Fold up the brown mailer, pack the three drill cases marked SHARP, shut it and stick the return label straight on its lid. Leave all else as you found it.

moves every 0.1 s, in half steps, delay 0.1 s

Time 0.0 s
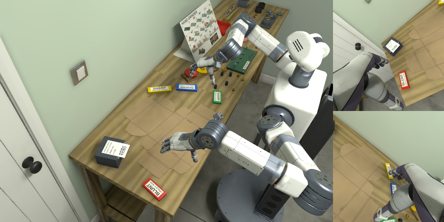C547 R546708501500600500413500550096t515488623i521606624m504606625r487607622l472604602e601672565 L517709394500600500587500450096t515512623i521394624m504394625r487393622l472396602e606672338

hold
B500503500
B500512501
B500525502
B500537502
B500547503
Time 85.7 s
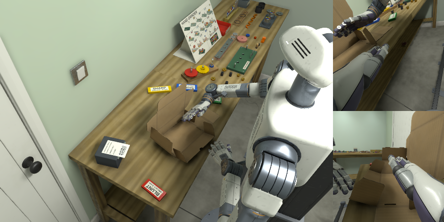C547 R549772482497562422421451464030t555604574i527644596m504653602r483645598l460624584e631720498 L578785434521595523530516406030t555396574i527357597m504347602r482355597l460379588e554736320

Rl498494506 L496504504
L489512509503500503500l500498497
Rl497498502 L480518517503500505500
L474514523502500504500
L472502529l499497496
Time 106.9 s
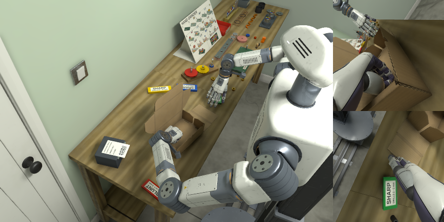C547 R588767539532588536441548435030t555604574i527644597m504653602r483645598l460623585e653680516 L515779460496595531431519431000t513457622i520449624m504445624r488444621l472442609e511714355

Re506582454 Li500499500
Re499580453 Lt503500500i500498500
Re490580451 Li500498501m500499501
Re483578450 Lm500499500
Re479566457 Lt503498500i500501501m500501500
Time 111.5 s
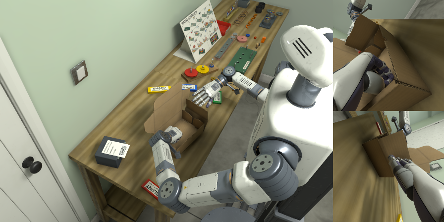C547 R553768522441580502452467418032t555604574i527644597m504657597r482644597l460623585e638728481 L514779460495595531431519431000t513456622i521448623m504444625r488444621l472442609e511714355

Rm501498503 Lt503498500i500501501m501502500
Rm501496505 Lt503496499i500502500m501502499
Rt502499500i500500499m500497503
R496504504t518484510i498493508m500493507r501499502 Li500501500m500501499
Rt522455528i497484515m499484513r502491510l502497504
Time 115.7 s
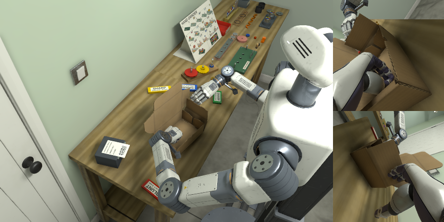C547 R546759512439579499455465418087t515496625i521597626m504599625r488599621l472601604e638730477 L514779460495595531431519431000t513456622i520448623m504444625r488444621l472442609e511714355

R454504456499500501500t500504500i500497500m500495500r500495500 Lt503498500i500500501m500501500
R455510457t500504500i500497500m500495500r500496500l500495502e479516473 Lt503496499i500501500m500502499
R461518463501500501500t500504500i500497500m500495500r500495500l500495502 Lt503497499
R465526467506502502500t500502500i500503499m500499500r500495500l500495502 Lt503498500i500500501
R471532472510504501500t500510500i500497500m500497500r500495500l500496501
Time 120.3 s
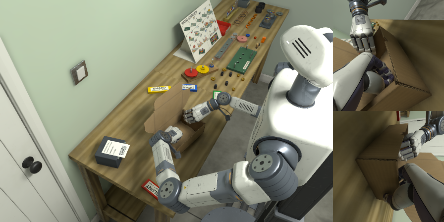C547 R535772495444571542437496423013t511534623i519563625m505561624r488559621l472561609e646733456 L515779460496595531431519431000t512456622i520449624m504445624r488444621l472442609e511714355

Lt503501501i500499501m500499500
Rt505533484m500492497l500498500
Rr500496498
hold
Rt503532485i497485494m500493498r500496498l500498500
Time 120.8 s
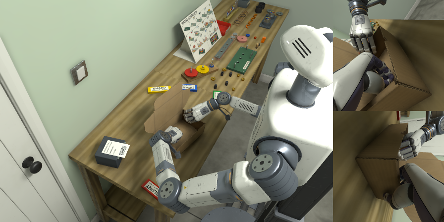C547 R535772495444571543437496423004t512537623i523556624m504557623r488557621l472558609e646733457 L515779460496595531430519431000t512456622i520448623m504444624r488444621l472442609e511714355

Lt503502501i500498501
hold
R497508500
R496516502
R496516502
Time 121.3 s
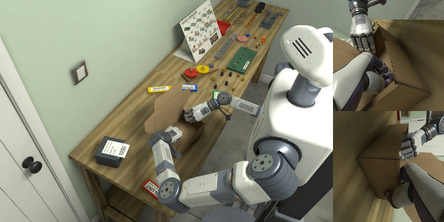C547 R536773495444571543437497423004t510537623i519556624m504556624r487557621l472556609e646733456 L514779460495595531430519431000t512455622i520448623m504444625r488444621l472442609e511714355

R496514502t505532484i501484493m501492496r501496499l501498499 Lt503501501i501499501m500501500
hold
hold
R496522502t505529486i499485494m500493497 Lt503502501i500499501
R497532503t504527487i499486494l501500500 Lt503503501
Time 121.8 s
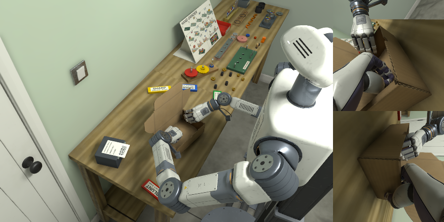C547 R536773495443570543436496423004t509538623i521556624m505556624r488557621l472556609e646733456 L514779460495595531431519431000t513455622i521448624m504445625r488444621l472442609e511714355

R497542503t504526488i499487495m500494497 Li500498501
R496550504t511526488m500496498r500497499 Lt503504501
R493554507t513526489
R493554507t510520493i499490496m500497499r500498499l501499500 Lt503502501i500499501
R493554507t502507498i500497499m500499500r500499500l500499500e487506496 Lt503500501i500500501
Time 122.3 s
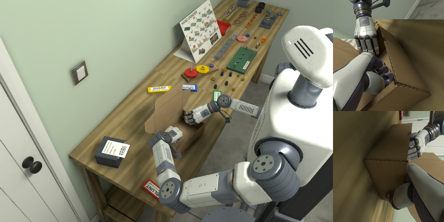C547 R536776495443570543436496423004t505537622i522555624m504556623r487556621l472557609e646733456 L515779460495595531431519431000t512456622i520448623m504445625r488444621l472442609e511714355

R495554509t499500499i500502500m500501500r500502500l499501500 Lt503498500
R495554509t499498499i500504500m500504500r500504500l499504500
R496554510t500498499i500507500m500506500r500506500l500506500 Lt503500500
Rt507494501i500509501m500507501r500509500l500509500 Lt503501501i501499501
Rt512495502m500506502l500508500 Lt503502501i501499501
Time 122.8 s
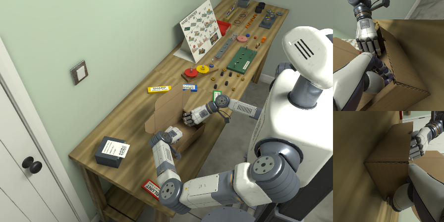C547 R535778494447574541435496424013t502531622i522558624m504559623r487560621l471560609e644734457 L514779459495595532431519431000t512456622i520448624m504445625r488444621l472442609e511714355

Rt513496503l501506500 Lt503503501i501499501
Rt506499501i499502500m500502501 Lt503504501i501498501m500499500
Rm500501500
hold
Rm500501500 Lt503502501i501499501m500501500
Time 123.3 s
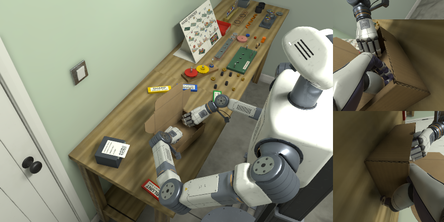C547 R535778494448574543436500423024t515526624i521566625m504565625r487567621l472569609e643734457 L514779459495595532431520431000t512456622i520447624m504444625r488444621l472442609e511714355

R498534511t500498500i500502500m500503500r500502500l500502500 Lt503499500i501500500
R499508510
R500474506496498507500
R501434501494496500500e511492512
R503416497488496492500e500494524 Lt503499500i500500501
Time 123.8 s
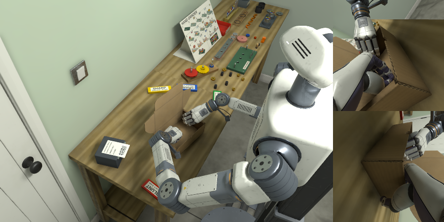C547 R536774494449575541436498423028t515525624i521568625m504569625r487569621l472570609e645734457 L514779460496595531431519431000t513456622i521448623m504445625r488444621l472442609e511714355

R501430496485498487500e490496529 Li500500501
R499448499485500484500e485496535
R499454501485500484500e481496537
R499466501488500487500e483498528
R497484503
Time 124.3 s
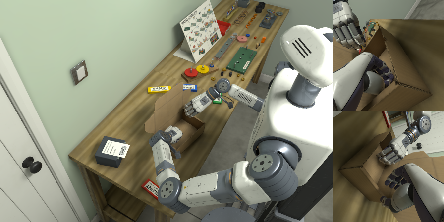C547 R538758492458585530436496423028t515525624i521568625m504569625r487569621l472571609e642733465 L515779460496595531431519431000t512456622i521448623m504445625r488444621l472442609e511714355

hold
R495504503
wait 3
R493504505
hold
hold
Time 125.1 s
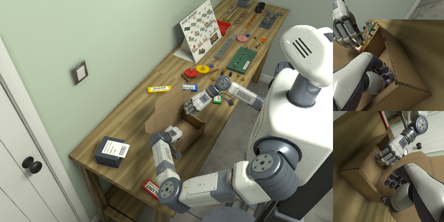C547 R538756492459587529436496423028t515525624i521568625m504569625r487569621l472571609e641733467 L515779460496595531431519431000t512456622i521448623m504445625r488444621l472442609e511714355

R495504503
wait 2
R506490514481516488500i500501500m500501500r500501500l500501500
R516478525465532477500
R522472533454540470500l500501500
R522474533454540470500
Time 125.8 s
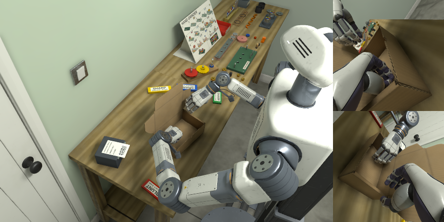C547 R541753494472594520425491434029t515525624i521569625m504569625r487570621l472571609e639733468 L515779460496595531431519431000t512456622i521449623m504445625r488444621l472442609e511714355

R523474534453540472500
R525476535454540470500e470500524
R526478537453540469500
R526480537453540469500t500493500i500507500m500507500r500507500l500507500
R526482537453540472500t500488500i500511500m500511500r500511500l501510500e498484536
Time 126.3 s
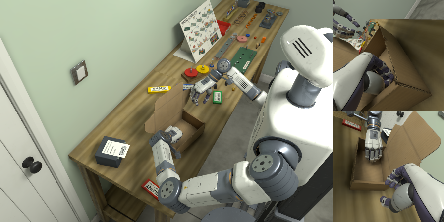C547 R549746501498599485405493468030t515525624i521569625m504570625r487570621l472572609e632733475 L515779460496595531431519431000t512456622i521449623m504445625r488444621l472442609e511714355

R524486540453542474500i500510500e508480539
R500494554455544484500l500505500e493488529
R474502571456550495500 Lt503500501i500499501
R458506580458552502500
R455510580459552504500t500495500i500505500m500505500r500505500l500505500
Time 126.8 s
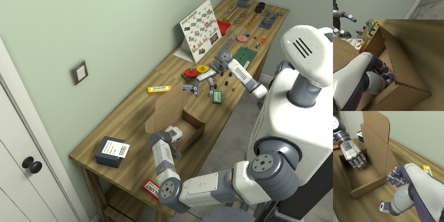C547 R551743512496584447400500509052t515513624i521580625m504580625r487581621l472582609e629730482 L515779460495595531431519431000t512456622i521448623m504445625r488444621l472442609e511714355

R446514578463548505500t500493500i500507500m500507500r500507500l500507500
R435520570465542506500t500495500i500505500m500505500r500505500l500504500 Lt503502501i500499501
R409528548472532507500t500495500i500505500m500505500r500505500l501502500 Lt503503501i500498501
R391534520478522507500l500503499 Lt503504501
R400532486488512505500 Lm500499500
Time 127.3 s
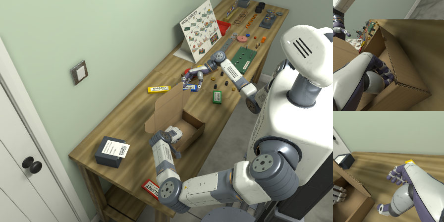C547 R534746527469564429410503542067t515506624i521588625m504588625r487588621l473589609e615730485 L515779460495595531431519431000t512455622i520448623m504445625r488444621l472442609e511714355

R430524459t500496500i500504500m500504500r500504500l500505498 Lt503503501
R480514447503506500500 Lt503500501i500499502m500501500
R520506445503512500500t500496500i500503500m501503500r500504500 Lt504497500i500501501
R535500446501518499500i500502500e546532421 Lm500502499
R528494442499520499500t501502500i500499500m501500500r500497500l499499500e555526423 Lt504498499
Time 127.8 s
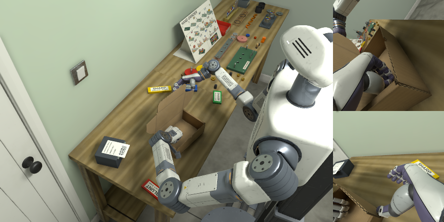C547 R526749516462561431414503550075t514503624i521592625m504593625r487593621l473592608e611734476 L515779460496595531430519431000t512456622i520449623m504445625r488444621l472442609e511714355

R504488439499520499500t502505500i500496500m500498500e559514443 Lt503500500i500499501
R481484437500518500500t503511500i500493500m500496500r500493500l499497501e560506465 Lt503502501i500498501m500499500
R463482440500518500500t504522499i500486501m500492500r500494500l500498500e547500480 Li500497501
R454482446499518499500t505525497i500484500m500490500r500493500l500497500e524502482
R457486464t506531492i500480497m500487498r500492500l500495499e504502490
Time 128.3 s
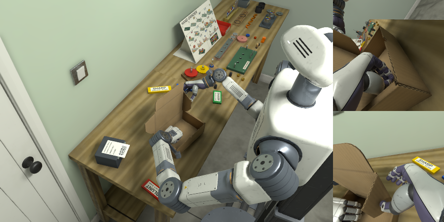C547 R526745503452562438422503563056t512516624i521585626m504588625r487587621l473586610e625737463 L515779460495595531430519431000t512456622i520449623m504444625r488444621l472442609e511714355

R463492481t505525492i500483496m500486498r500490500l499493499e496500502 Lt504501501i501499501m500501500
R471498493t503513496i500489498m500488499r500489500l499491498e495500506 Lt504500500
R479502497500500500500t502507499i500490499m500491500r500490500l499491499e493500502
R487504499t501500501i500494499m500494500r500491500l500492500e496502499
R490504499t501503500i500495499l500495500
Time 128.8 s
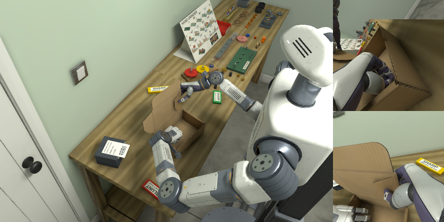C547 R519742497449562440426503567007t516543619i521563623m504568624r487571621l472572609e625737463 L514779460495595531431519431000t512456622i521448623m504445625r488444621l472442609e511714355

R492504500t501508497i500494498m500497499 Lt503499500i500500501
Rt501511495i500494498m500497499
Rt502515494i499490497m500494499r500496500l500496500
Rt502515494i499488497
R493504502t502516493i500487496m500495499r500496500
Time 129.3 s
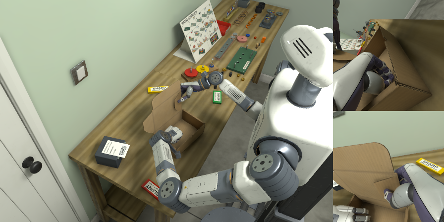C547 R519742496449562440426503567003t515545619i520562623m504563623r487565621l472566609e625737463 L515779460495595531431519431000t512456622i521449623m504445625r488444621l472442609e511714355

R492506500t503518492i500484495m500494499r500497500l500497500
R492506500t503519491i500483494m500493498r500497500l500497500
Rt503520490i499483494 Lt503500500i500499501
Rt503521489i499482493m500492497r501495498l500498500
R493506499t503522489i499482494l500498500 Li500498501
Lt503499500i500499501
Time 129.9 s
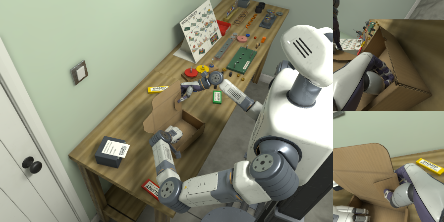C547 R519742497449562441426503567002t515544620i521561624m504561623r487561621l472562609e625737463 L515779460495595531431519431000t512456622i521449623m504445625r488444621l472442609e511714355

Lt504498500
Lt504497500i500500501m500501500
R492508503t501512495i500491497m500496499r500499500 Lt504496500
R493508507t500500499i500500499m500499500r500500501 Lt504497500
R501506517t500498500i500502500m500502500r500502500l500502500 Lt504499500i500499501
R516506530t500497500i500504500m500504500r500504500l500505500 Lt503501501i500498501
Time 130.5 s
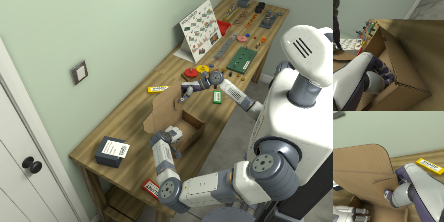C547 R519742497449562440426503567003t515543621i521561625m504561624r488561622l472560609e625737463 L515779460495595531431519431000t512456622i520449623m504445625r488444621l472442609e511714355

R535504548t499488501i500509500m500510500r500509500l501510500 L492516491t503502501m500499500
R553500561t500470502i500522500m500516501r500519500l499519501 L489472488t503506501i501495501m500498500r500498500l500498500e476478482
R565492563503500497500t501460501i500522500m500519501r500523500l498524500 L486428482499500499500t503511502i501493501m500494500r500494500l500494500e461464465
R571480558508500491500t501474502i500515501m500517501l500518499 L482390476505502497500t501511501i500492501m500493500r500494500l500494500e458458451
R568478531516488491500t500510501i500488501m500489501r500488500l501493499 L476392460505498491500t500513501i500488501m500489501r500490500l500490500e466464445
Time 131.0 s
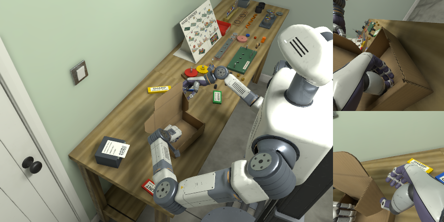C547 R529742508449562441426504567051t515514624i521582625m504578625r488580622l471581611e632735469 L513773458496596529431518430003t515461623i521444625m504443625r488442621l472439609e507710351

R555490495522466490500t500511501i500487500m500488500r500488500l502490499 L470410455499490483500t500511500i500490500m500491500r500491500l500491500e473466446
R542504468528450490500m500487500r500488500l501491499 L461434457489476474500
R536512460528444490500t500508499i500493499m500493499r500494499l500491499 L457458461477464469500
R537512458528444490500t500510500i500495500r500494500l500495500 L454470462470458468500
R543510455528444490500t500511500m500496500r500495500l500495500 L457474459470456468500
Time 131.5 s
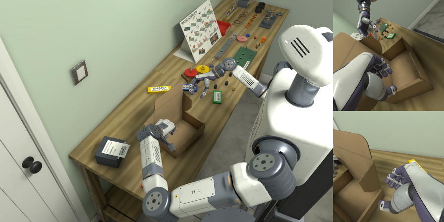C547 R544740507472578443410499543039t515517625i521572625m504569626r488571622l473574609e642728478 L505752448507597524445524420030t515475624i521431625m504431625r488430621l472428609e500701339

R543510452528444493500t500511500i500496500m500495500r500495500l500495500 L456474456468454469500
R540512452528444493500t500505500i500495500m500495500r500494500 L456476456467454468500
R526514459530448500500t500504500i500495500l500495500e514484515 L452480460470456465500t500511500i500489500m500489500r500489500l501490500e485466481
R507516466533452514500t500502500i500495500m500498500l500496500 L447484466475456465500
R494520468535454523500t500503499i500499500 L440488484484454464500l500492499
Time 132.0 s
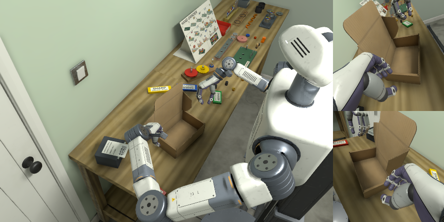C547 R554743497501590457400500500018t515530625i521565625m504562625r488563622l472567609e648722485 L496746437527596506482511402031t515476624i521430625m504430625r488430621l472428609e495693333

R490520469537456528500t500509497i500497499m500497499 L431496505495452461500
R491520471536456529500t500501500i500499500m500499500 L426500523505452459500
R491522471536456529500m500501500 L425504527509452460500l500499500
R491524471536456529500 L426506535511454464500t500507500i500493500m500493500r500493500l500492500
R491522471536456529500m500501500 L428512548511458467500
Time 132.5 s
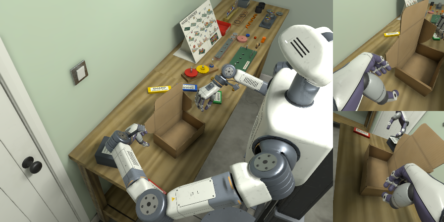C547 R552749490490599489412486455011t515534624i521561625m504560625r488561622l472563609e651722482 L478744438557580519529502404052t515487624i521419625m504420625r488419621l472418609e496695335

R488522468533458526500t500504500i500495500m500495500r500495500l500495500 L442518571511466470500t500508500i500493500m500492500r500492500l501496500
R479522463530462524500m500495500e499508486 L463524596511476475500r500496500l501500500
R461530457519472517500t500501500i500499500m501500500e475522486 L485522589508488485500l500498500
R435542450505486507500t500507498i500497499m500499499e444536485 L497512551504494496500
R432560453493496499500t499500500i500499500m499500500
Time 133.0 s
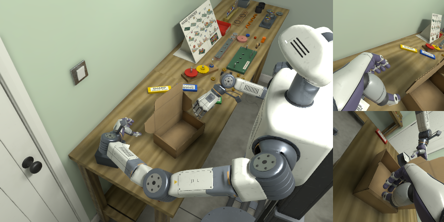C547 R546754482469595509436486425006t515537624i521557625m504557625r488557622l472558609e652724479 L466747457567561541553500415070t515495624i521411625m504411625r488410621l473410609e500699358

R449574468488498495500t500506498i500496499m500497499
R472588483490500494500t501510496i499494498m500496499
R489594498493500493500t502514494i499492497m501495498
R497584503496500496500t501510496i499495498m500497499e482512481
R501566501t501500501i500499500m500501501
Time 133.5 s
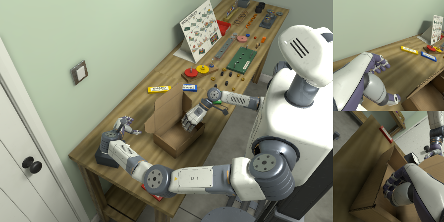C547 R535774474473596502437483424000t515545621i521554624m504554624r488556622l472558609e640730475 L466747458566561543554500416070t515496624i521411625m504411625r488410621l473410609e501699360

R500540497t500495502i500501500m500503501
R503534500t501498501i500501501m500502501
Rt502502500i500499500m500499500
Rt502505499i500497500m500498499
Rt502506498m500498499
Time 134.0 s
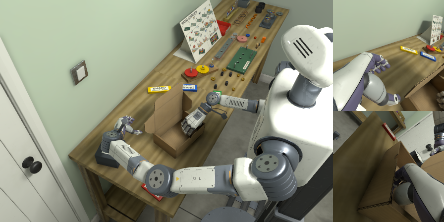C547 R535779474472596501437482424000t514544621i520552623m504555625r488556622l472558609e638731473 L467747458566562543554501416070t515496624i521411625m504411625r488410621l473410609e501699360

L498506509
Rt502504499i500498500 L510512528497500497500
Rt502504499 L525518547494500495500t500503500i500497500m500497500r500497500l500496498
Rt502503499i500499500 L536514529494496495500e502508483
Rt502502500 L542506492497490497500t500501500i500498500m500499500r500499500l500497499e491520420
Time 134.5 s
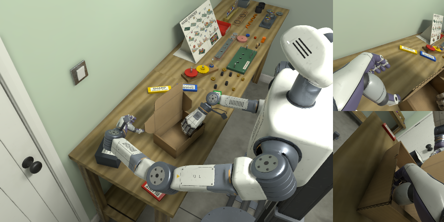C547 R535779474472596501437482424000t514544622i520552624m504554624r488556622l472558609e639731473 L470749462567561542554498416071t515496624i521410625m504410625r488410621l473410609e502699364

L548500468499484499500t500502500i500498500m500498500r500498500l499495498e489520383
Rt502502500 L556494470500480500500t501499500i500502500m500502500r500502500l499499500e491508390
L562488494500478500500t502496500i500503500
L563484519500480497500t503493500i500506500m500503500r500507500l500503501
L555482538500482497500t504482499i500511500m501507500r500506500l500505501
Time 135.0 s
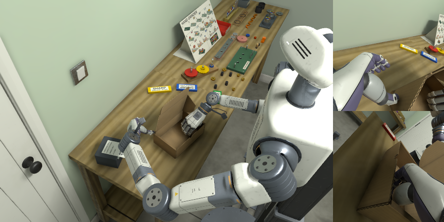C547 R535779474472596501437482424000t514544622i520552624m504554624r488556622l472558609e639731474 L483748458561562550565497424068t512493624i521410625m504409625r488409621l473408608e499701342

L545482546499484499500t505471495i499518499m501511499
L534482546500488500500t505474495i499516499m500511499r500507500l500507500
L521484540t505474492i500517497m500514498r500508500l500507500
L509492532t503489497i500509498m500509499r500511500l500510500
L503496527t502492499i500511498m500510500r500512500l500511500
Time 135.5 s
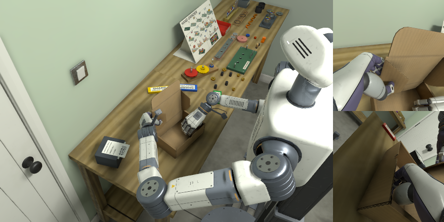C547 R535779474472596501437482424000t514544622i520552624m504554624r488556622l472558609e639731474 L494743466555562557573497432021t514463620i520430624m504423624r488419621l473418609e495693344

L500500521i500509499m500507500r500511500l500510500
Lt501499501i500505500r500508500l500508500
Lt500502502i500501501m500503501r500506500l500507500
Lm500501501r500505500
Lt500496499i500503500m500502500
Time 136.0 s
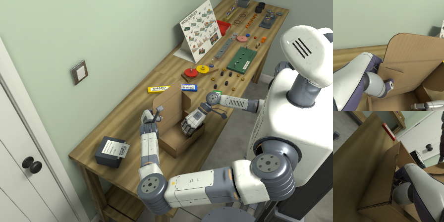C547 R535779474472596501437482424000t514544622i520552624m504554624r488556622l472558609e639731474 L495742469555561557574497432008t515459620i521438624m504434623r488433622l473431610e495693346

Lt500497499i500501500m500501500
Lt501495498i500501499
Li500502499
Lt500493498i500505499m500503499r500503500l500503500
hold
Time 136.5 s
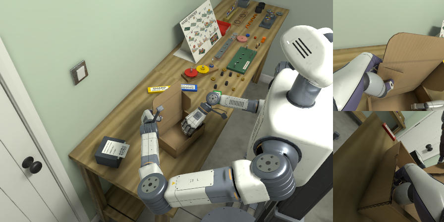C547 R535779474472596501437482424000t514544622i520552624m504554624r488556622l472558609e639731474 L495742470555562557573497432007t515459621i521438624m504436624r488438622l473435609e495693346

L496504504i500505499
Lt500492498i500506499m500502500l500502500
Lt501489496i500508498m500503500r500503499
Lt501485493i500510497m500504499
Lr500504499
Lt501484492i499512496m500505498l500501500
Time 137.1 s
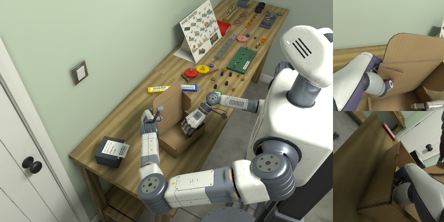C547 R535779474472596501437482424000t514544622i520552624m504554624r488556622l472558609e639731474 L495742470555562557573497432003t515457621i521440625m504439624r487440622l473440609e495693346

Lt501484493l500502500
hold
Lt502482492i500512496m500505499r501504499
L495506503t501489495i500507498m500503499r500502499
L490506502499498499500t500498500i500501500m500501500r500501500l500499500
L483506495t500501500i500499500m500498500r500498500l500498500
L470506479t500503500i500497500m500496500r500496500l500496500
Rt502501500i501500500m500501500 L457504461t499508500i500493500m500493500r500492500l500491500
L447498445t500525502i500480500m500485501r500485500l500480500
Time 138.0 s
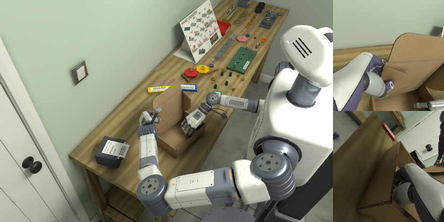C547 R535779474472596500437482424000t514544622i520552624m504554624r488556622l472558609e639731474 L492742466554562557574497433010t515462622i521437625m504437624r487438622l472438610e495693345

L442490432499500501500t501538501i500475500m500480501r500479500l499476500
Rt502503499i500498500m500499500 L445484427492502506500t501527501i500482500m500483501l500483500
Rt502505499i500497500m500498500 L455482436491502508500t500512500m500488500r500487499l501493499
Rt502505498 L472488465493500505500i500498500l501496499
Lr500496500
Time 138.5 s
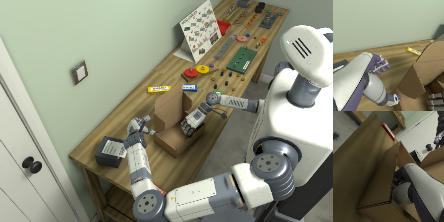C547 R535779474472596501437482425000t514545622i521552624m504554624r488556622l472558609e639731474 L480739449552566554574497433068t515495624i521412625m504414625r487413622l473413610e494689330

Rt502504499
Rt502503499i500499500
Rt502503500
Rt502502500m500501500
R504518501 L500508503503506505500t500494500i500505500m500505500r500505500l500504500
R506478502503500497500t502501500i500500501 L511516499515520519500l500504500
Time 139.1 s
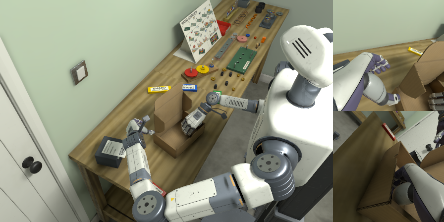C547 R535779474472596501437482425000t514544622i521552623m504554624r488556622l472558609e638731474 L480738449552567554574497433068t515495624i521412625m504412625r487411622l473410609e493688329

R510434504503500503500 L525522493526532528500i500505500m500505500r500505500l500503500
R519394503501498511500t501494502i500502501m500501501e533480514 L535522488532536534500t500495500i500505500m500505500r500505500l499499499
R534390501496500513500t501484502i500512500m500511501r500509500l501508500e543478509 L537520485532536536500t500496500i500505500m500505500r500505500l499497498
R541406502492508512500t500473502i500518501m500523501r500521500l500518501e551478497 L537524485533536538500t500496500i500505500m500505500r500505500l499495498
R539430508489522506500t500474500i500521500r500520500l499519501e554482478 L535526488533538538500t500496500i500505500m500505500r500505500l499492498
